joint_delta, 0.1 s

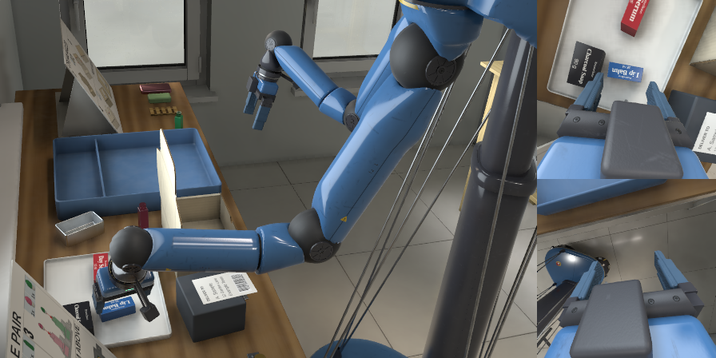R joints 29 15 101 13 -107 -54, 504 -398 141, 23 13 -97, 50 -87 0, 94. L joints 26 18 78 27 -88 -73, 570 340 62, 31 -35 -88, -74 -67 0, 78. Torso joints 680. Base. Camera 109 1205 925, 18 -84 -51, -97 -24 7

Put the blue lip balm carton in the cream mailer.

R500500501500500500500 L483507446500549491504 B500500500
